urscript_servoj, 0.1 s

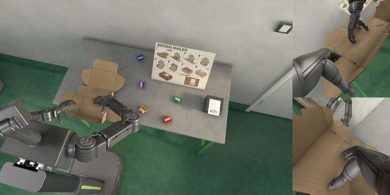R joints 53 33 -93 86 78 -30 -29, 447 -34 793, 1 3 -100, 23 97 3, 81, tips 12 -10 103, 18 89 104, 1 91 105, -10 90 102, -24 88 86. L joints 8 57 -63 126 -14 -49 68, 359 148 836, 20 -7 -98, -92 34 -21, 81, tips 12 18 100, 18 -89 104, 3 -90 105, -11 -90 102, -24 -88 86. Torso joints 802. Base. Camera -38 -548 2237, 39 12 -91, 24 -97 -3
servoj([0.9304, 0.5755, -1.6306, 1.5076, 1.3561, -0.5203, -0.5069]) # right
rq_move(0) # right
set_thumb([0.012, -0.010, 0.103]) # right
set_index([0.018, 0.089, 0.104]) # right
set_middle([0.001, 0.091, 0.105]) # right
set_ring([-0.010, 0.090, 0.102]) # right
set_little([-0.024, 0.088, 0.086]) # right
servoj([0.1442, 0.9881, -1.0937, 2.2044, -0.2508, -0.8472, 1.1791]) # left
rq_move(0) # left
set_thumb([0.012, 0.018, 0.100]) # left
set_index([0.018, -0.089, 0.104]) # left
set_middle([0.003, -0.090, 0.105]) # left
set_ring([-0.011, -0.090, 0.102]) # left
set_little([-0.024, -0.088, 0.086]) # left
set_torso([0.802])
set_base([0.000, 0.000, 0.0000])

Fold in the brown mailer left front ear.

servoj([0.9243, 0.5659, -1.6330, 1.4875, 1.3739, -0.5207, -0.5265]) # right
rq_move(26) # right
set_thumb([0.014, -0.006, 0.103]) # right
set_index([0.019, 0.089, 0.104]) # right
set_middle([0.002, 0.089, 0.106]) # right
set_ring([-0.011, 0.091, 0.102]) # right
set_little([-0.024, 0.088, 0.085]) # right
servoj([0.3564, 0.8605, -1.1250, 2.1290, 0.0443, -0.9986, 1.0197]) # left
set_thumb([0.013, 0.009, 0.103]) # left
set_base([0.000, 0.000, -0.0003])
